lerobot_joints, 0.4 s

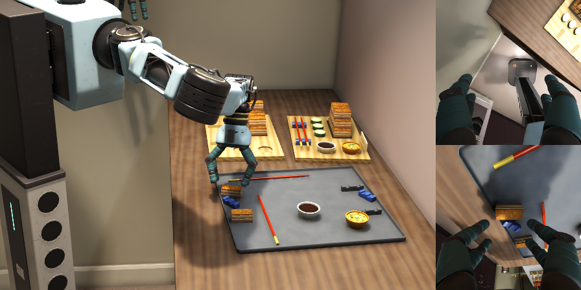R joints 99 101 -122 137 72 -96 91, 232 -394 61, -27 -21 -94, 62 -78 0, 59, tips 19 -38 131, 19 38 131, -19 37 131, -19 -37 131. L joints 149 59 -118 121 -54 97 -33, 349 218 336, 0 0 -100, 0 -100 0, 112, tips 19 66 131, 19 -66 131, -19 -66 131, -19 66 131. Torso joints 733. Base. Camera -676 -1403 789, 59 69 -43, 76 -65 2
{"right_j1.pos": 98.9, "right_j2.pos": 100.6, "right_j3.pos": -121.8, "right_j4.pos": 136.7, "right_j5.pos": 72.0, "right_j6.pos": -95.7, "right_j7.pos": 90.6, "right_grip.pos": 53, "right_thumb_x.pos": 18.6, "right_thumb_y.pos": -37.9, "right_thumb_z.pos": 130.9, "right_index_x.pos": 18.6, "right_index_y.pos": 37.7, "right_index_z.pos": 131.3, "right_middle_x.pos": -18.6, "right_middle_y.pos": 37.3, "right_middle_z.pos": 130.8, "right_ring_x.pos": -18.6, "right_ring_y.pos": -37.3, "right_ring_z.pos": 130.9, "left_j1.pos": 148.8, "left_j2.pos": 59.1, "left_j3.pos": -117.8, "left_j4.pos": 121.4, "left_j5.pos": -53.7, "left_j6.pos": 96.8, "left_j7.pos": -32.7, "left_grip.pos": 100, "left_thumb_x.pos": 18.6, "left_thumb_y.pos": 66.1, "left_thumb_z.pos": 131.0, "left_index_x.pos": 18.6, "left_index_y.pos": -66.1, "left_index_z.pos": 131.0, "left_middle_x.pos": -18.6, "left_middle_y.pos": -66.1, "left_middle_z.pos": 131.0, "left_ring_x.pos": -18.6, "left_ring_y.pos": 66.2, "left_ring_z.pos": 131.0, "t1.pos": 733.1, "forward.pos": 0.0, "left.pos": 0.0, "turn_left.pos": 0.0}

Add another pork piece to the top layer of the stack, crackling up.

{"right_j1.pos": 97.3, "right_j2.pos": 98.9, "right_j3.pos": -123.4, "right_j4.pos": 135.5, "right_j5.pos": 70.2, "right_j6.pos": -92.9, "right_j7.pos": 92.3, "right_grip.pos": 53, "right_thumb_x.pos": 18.6, "right_thumb_y.pos": -38.2, "right_thumb_z.pos": 130.9, "right_index_x.pos": 18.6, "right_index_y.pos": 37.4, "right_index_z.pos": 131.2, "right_middle_x.pos": -18.6, "right_middle_y.pos": 37.5, "right_middle_z.pos": 130.8, "right_ring_x.pos": -18.6, "right_ring_y.pos": -37.0, "right_ring_z.pos": 131.0, "left_j1.pos": 148.8, "left_j2.pos": 59.1, "left_j3.pos": -117.8, "left_j4.pos": 121.3, "left_j5.pos": -53.7, "left_j6.pos": 96.8, "left_j7.pos": -32.7, "left_grip.pos": 100, "left_thumb_x.pos": 18.6, "left_thumb_y.pos": 66.1, "left_thumb_z.pos": 131.0, "left_index_x.pos": 18.6, "left_index_y.pos": -66.1, "left_index_z.pos": 131.0, "left_middle_x.pos": -18.6, "left_middle_y.pos": -66.1, "left_middle_z.pos": 131.0, "left_ring_x.pos": -18.6, "left_ring_y.pos": 66.2, "left_ring_z.pos": 131.0, "t1.pos": 733.1, "forward.pos": 0.0, "left.pos": 0.1, "turn_left.pos": 0.0}
